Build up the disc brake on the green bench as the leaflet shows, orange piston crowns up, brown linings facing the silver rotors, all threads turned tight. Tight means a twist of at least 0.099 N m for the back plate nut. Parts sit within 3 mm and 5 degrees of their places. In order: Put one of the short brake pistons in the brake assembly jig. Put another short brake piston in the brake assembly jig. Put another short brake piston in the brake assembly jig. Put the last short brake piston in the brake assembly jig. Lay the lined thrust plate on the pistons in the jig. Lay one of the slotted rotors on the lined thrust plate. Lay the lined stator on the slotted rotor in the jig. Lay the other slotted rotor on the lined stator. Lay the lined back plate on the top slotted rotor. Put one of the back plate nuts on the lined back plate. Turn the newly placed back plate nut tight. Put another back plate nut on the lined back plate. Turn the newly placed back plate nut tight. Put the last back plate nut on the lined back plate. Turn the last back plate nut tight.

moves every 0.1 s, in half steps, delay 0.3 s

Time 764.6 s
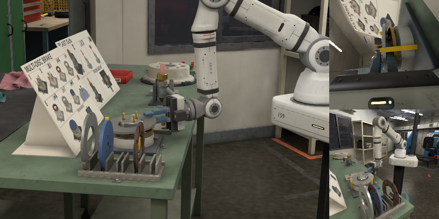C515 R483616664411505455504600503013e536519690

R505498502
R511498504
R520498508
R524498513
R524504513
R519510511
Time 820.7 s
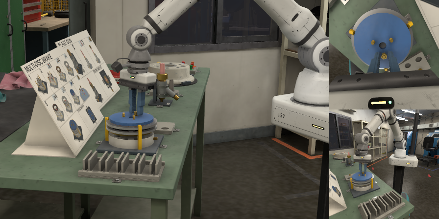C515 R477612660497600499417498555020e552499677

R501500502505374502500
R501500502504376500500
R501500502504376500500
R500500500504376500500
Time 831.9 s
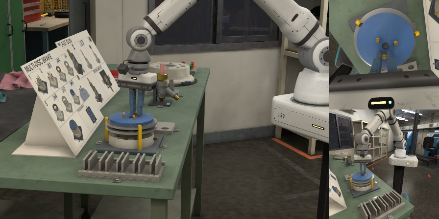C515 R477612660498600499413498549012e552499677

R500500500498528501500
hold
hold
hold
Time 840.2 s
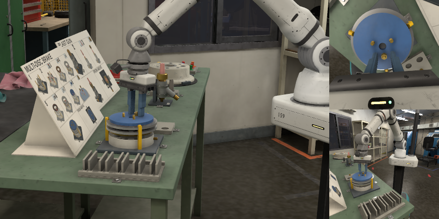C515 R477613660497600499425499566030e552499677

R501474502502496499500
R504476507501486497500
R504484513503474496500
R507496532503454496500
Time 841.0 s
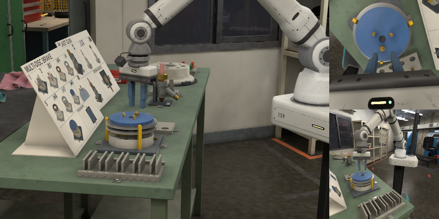C515 R478607665500600500411500545030e554497679

R516534582502390499500
R516534583502390499500
R516534582502392499500
R516534582502392499500
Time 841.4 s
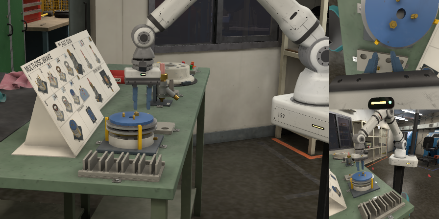C515 R481613680500600500403500478030e554496686

R516532577502398499500
R512524561502420499500
R509516540502444499500
R505508520500470500500
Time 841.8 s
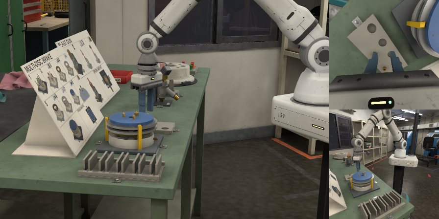C515 R484620697500600500445500416030e552497694

R502502508500490500500
hold
hold
R499500498
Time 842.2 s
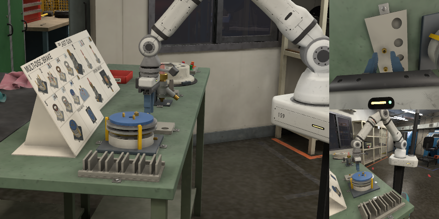C515 R486623704500600500477500403030e551498699

hold
hold
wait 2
R499508498
R499516498
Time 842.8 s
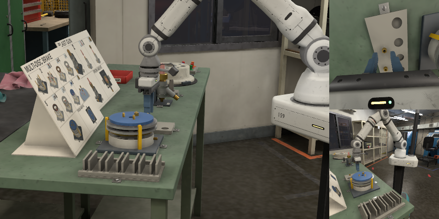C515 R486623704500600500476500403030e551498699

R497528499500498500500
R498534501
R500532500500498500500
R500522500500498500500
R500510500
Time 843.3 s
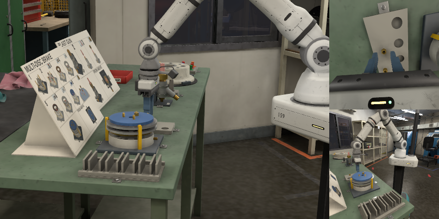C515 R485626704500600500477500403030e549500699

hold
R500500500
R500500500500500500470
hold
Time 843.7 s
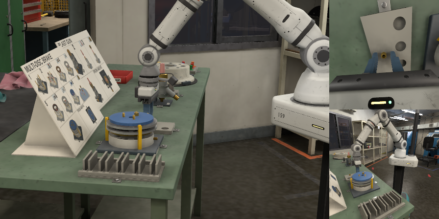C515 R485631704500600500478500402030e547503699

hold
hold
hold
hold
hold
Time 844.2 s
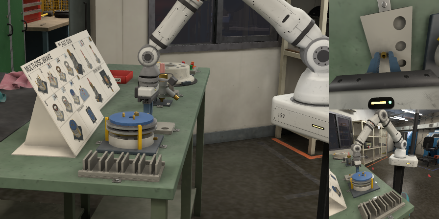C515 R485631704500600500478500402017e547503699

hold
R500494500
R499486498500496500500
R495472485500478500500
R489458468500454500500
R481446447502424499500
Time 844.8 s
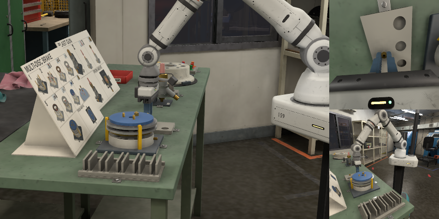C515 R485631704500600500478500402012e547503699

R475440432502402499500
R473438422502390499500
R472440420500386500500
R472446420500386500500
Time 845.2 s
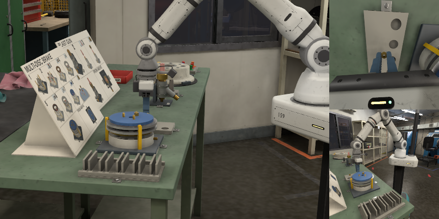C515 R483623698500600500508500400012e550500696

R470456421500386500500
R470468421502388499500
R470478421502388499500
R472482420500388500500
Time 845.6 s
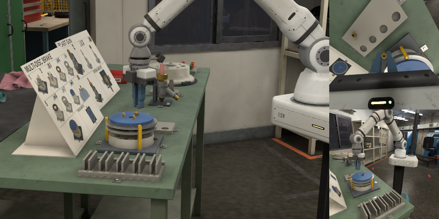C515 R477611682500600501577501436012e552497688

R473486422500392500500
R477488440500414500500
R484492459500442500500
R493496481500470500500
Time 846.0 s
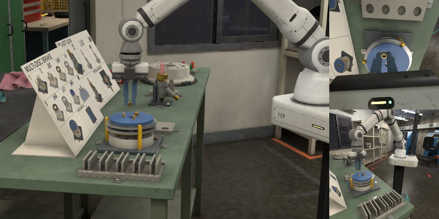C515 R471606666500600501600500510012e550500680

hold
hold
R500500500
hold
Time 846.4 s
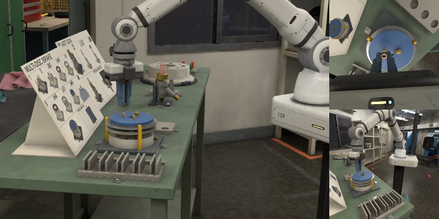C515 R467604656500600501585500553012e549503675

hold
R500504500
R503508501
R503510501
R500510500
R500510500
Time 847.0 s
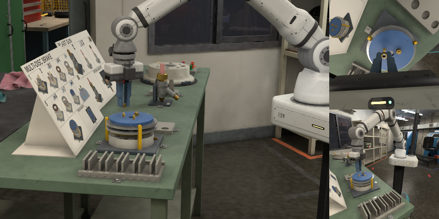C515 R467605656500600501585500553012e548503675

R500512500
R500512500
R500512500
R500510500
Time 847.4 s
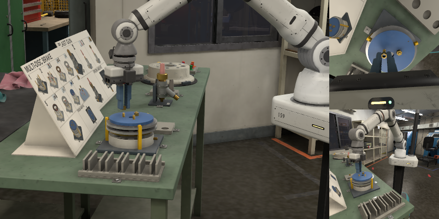C515 R468607656500600501585500553012e548504675

R501510502
R501510502
R500510500
R500508500
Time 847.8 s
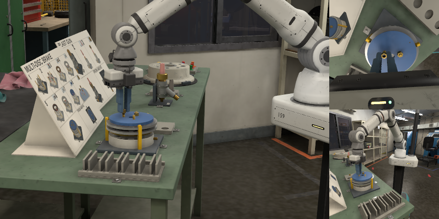C515 R468609656500600501585500553012e547505675

hold
hold
R500504500498548501500
R500504500498598501500
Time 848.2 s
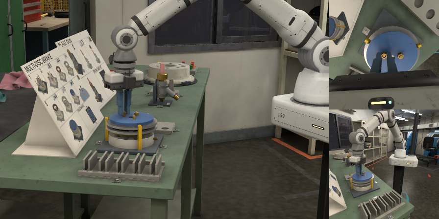C515 R468611656500600501585500553012e546506675

R500504500498624501500
R500502500498626501500
R500502500498626501500
R500502500498626501500
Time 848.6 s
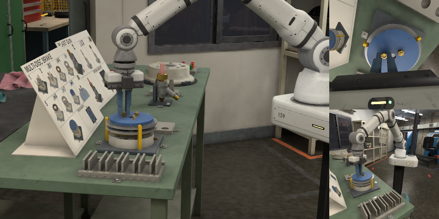C515 R468611656499600500597501524012e546506675

R502502499498626501500
R502502499498626501500
R502502499498626501500
R502502499498626501500
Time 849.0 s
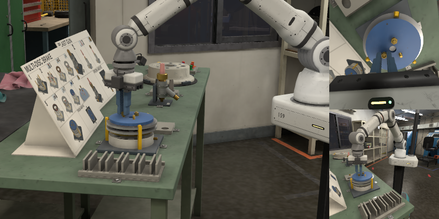C515 R467611656499600501580501440012e546506675

R502502499496626502500
R502502499496626502500
R502502499496626502500
R502502499497624499500
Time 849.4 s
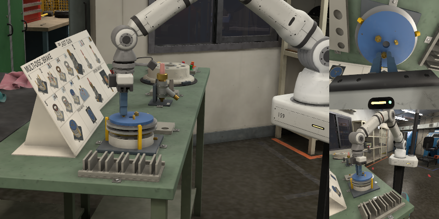C515 R467611657499600501504501400012e546506675

R502502499497624499500
R502502499498626501500
R501502497496626502500
R501502497496626502500
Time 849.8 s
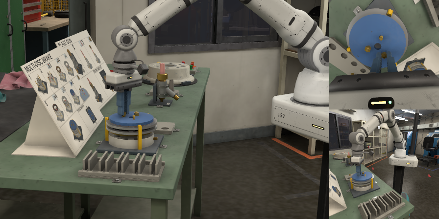C515 R467611657499600501426500433012e546506675

R501502497498626501500
R501502497498624501500
R501502497498620501500
R501502497498608501510
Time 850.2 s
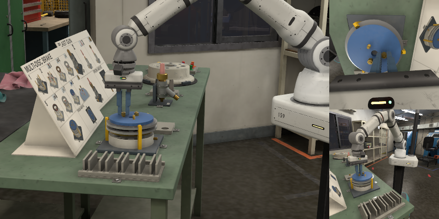C515 R468611657500600501401500515012e546506675

R501502497498568501508
hold
hold
hold
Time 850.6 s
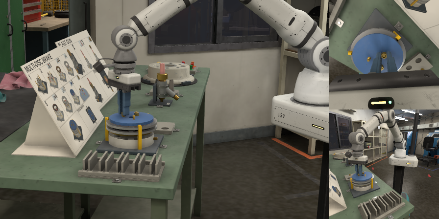C515 R468611657500600501445500583012e546506675

hold
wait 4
R501498502
hold
hold
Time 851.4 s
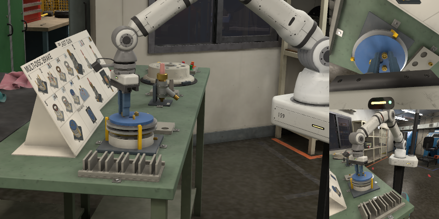C515 R468612656500600500455500589020e546506675

hold
R500500500500452500500
R500498500502404499500
R500498500503378501500
R500500500502376499500
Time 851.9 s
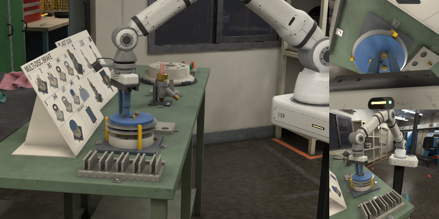C515 R468611657500600500453500588020e546506675

R500500500502374499500
R498500501502374499500
R500500500500374500500
R500500500502374499500
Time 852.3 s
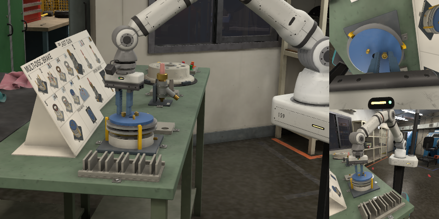C515 R468611657500600501403500523020e547506675

R500498500502376499500
R500498500502376499500
R500500500502376499500
R500500500502374499500
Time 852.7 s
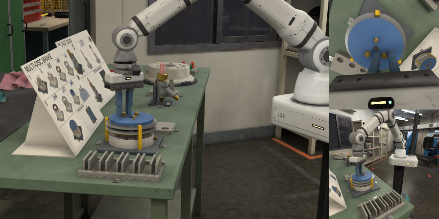C515 R468611657499600501421500439020e546506675

R502500499502374499500
R502500499502374499500
R502500499502376499500
R500500500502376499500
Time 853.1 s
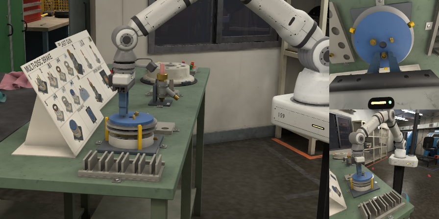C515 R467611656499600500496500400020e546506675

R500500500502374499500
R501498502502374499500
R501498502502376499500
R500500500502376499500
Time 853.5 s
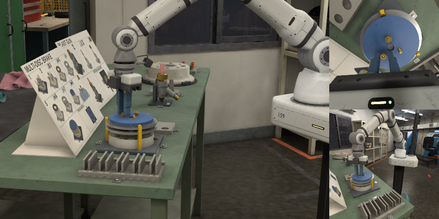C515 R468611656500600500574501433020e546506675

R500500500502374499500
R502500499502376499500
R503498501500380500500
R500500500500394500480
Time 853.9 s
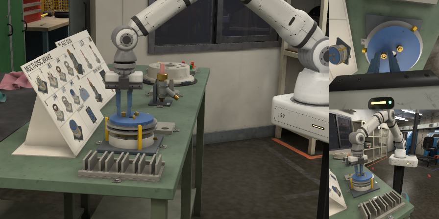C515 R468611656500600500599500515020e546506675

R500500500500432500500
R500500500
hold
hold
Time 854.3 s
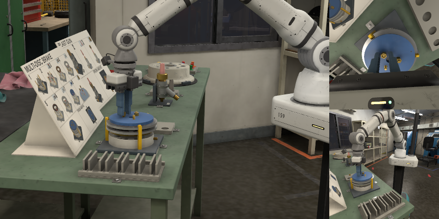C515 R468611656500600500559500581020e546506675

hold
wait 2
R500498500500548500500
R500498500500598500500
R500498500498622501500
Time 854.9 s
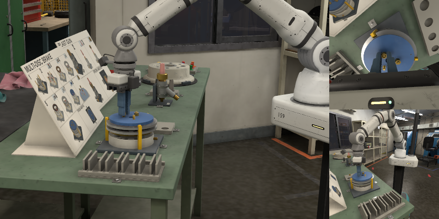C515 R468611656500600500555500583012e546506675

R501498502498624501500
R501498502498626501500
R501498502498626501500
R501498502498626501500
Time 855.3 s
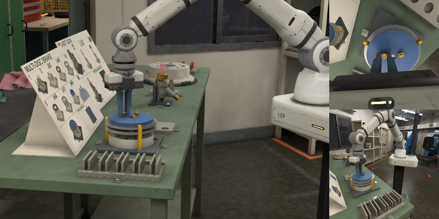C515 R468612656500600500594500534012e546506675

R503498501498626501500
R503498501500626500500
R503498501498624501500
R503498501498624501500
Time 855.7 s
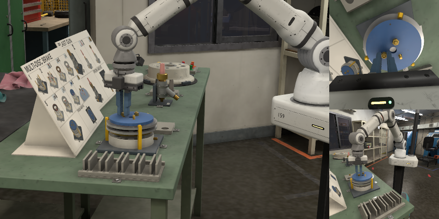C515 R467612656499600500585501448012e546506675

R504498500497626499500
R504498500497626499500
R504498500498624501500
R504498500498624501500
